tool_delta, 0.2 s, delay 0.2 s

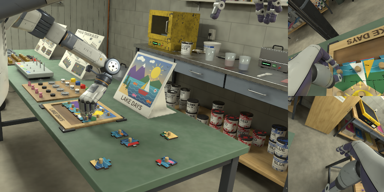R 206 9 629, 0 100 0, 97 0 26, 96, tips 15 -12 123, 21 106 124, 4 106 125, -13 107 122, -28 104 102. L -199 452 1074, -4 100 2, 57 0 82, 2, tips 15 -33 125, 16 -56 126, 7 -44 66, -10 -42 59, -22 -41 53. Camera 478, 2 31 95, 100 -7 0

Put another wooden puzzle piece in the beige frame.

R500500500 L497501486500499498516t500513499i499485499m500501503r500501503l500500502
